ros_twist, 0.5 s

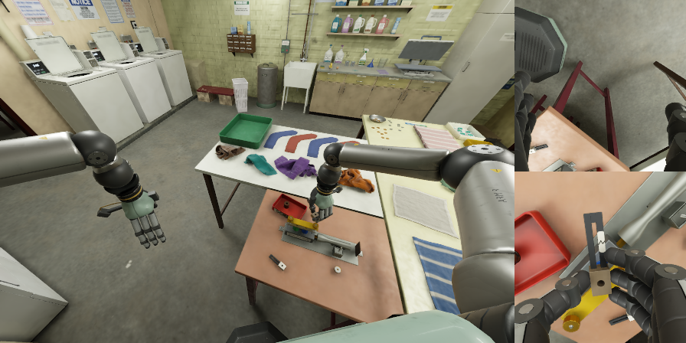R 509 -334 1010, -6 -1 -100, -95 -31 6, 16, tips 0 -18 145, 23 14 146, 0 16 147, -23 15 146. L 498 283 1132, 1 0 -100, 97 26 1, 126, tips 0 76 145, 23 -74 147, 0 -74 147, -23 -74 147. Base. Camera 138 -13 1657, 72 -12 -69, -16 -99 0

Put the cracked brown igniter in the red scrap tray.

right_twist: {linear: {x: 0.159, y: 0.100, z: -0.033}, angular: {x: 0.00, y: 0.00, z: 1.02}}
right_gripper: {position: 0.002}
right_thumb: {thumb_x: 0.000, thumb_y: 0.000, thumb_z: 0.000}
right_index: {index_x: 0.000, index_y: 0.000, index_z: 0.000}
right_middle: {middle_x: 0.000, middle_y: 0.000, middle_z: 0.000}
right_ring: {ring_x: 0.000, ring_y: 0.000, ring_z: 0.000}
left_twist: {linear: {x: 0.000, y: 0.001, z: 0.000}, angular: {x: 0.00, y: 0.00, z: 0.00}}
left_gripper: {position: 0.126}
left_thumb: {thumb_x: 0.000, thumb_y: 0.000, thumb_z: 0.000}
left_index: {index_x: 0.000, index_y: 0.000, index_z: 0.000}
left_middle: {middle_x: 0.000, middle_y: 0.000, middle_z: 0.000}
left_ring: {ring_x: 0.000, ring_y: 0.000, ring_z: 0.000}
cmd_vel: {linear: {x: 0.000, y: 0.000}, angular: {z: 0.000}}
